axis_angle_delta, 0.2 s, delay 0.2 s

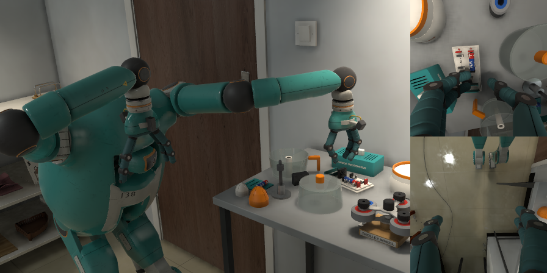R 354 -117 209, 0 0 -100, 0 100 0, 126, tips 0 -75 146, 12 74 147, -12 74 147. L 587 426 101, 0 0 -100, -36 -93 0, 28, tips 0 24 145, 12 -22 146, -12 -21 146. Base. Camera 1214 -751 643, -68 66 -33, 72 69 -8

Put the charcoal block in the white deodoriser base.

right position: 0.0 0.0 0.0; rotation: 0.79 -0.61 -0.03 0.1
left position: -7.9 -4.4 0.7; rotation: 0.01 0.02 -1.00 12.9; gripper: 6.1; thumb: 0.0 1.6 0.1; index: 0.0 -1.7 0.1; middle: 0.0 -1.7 0.0
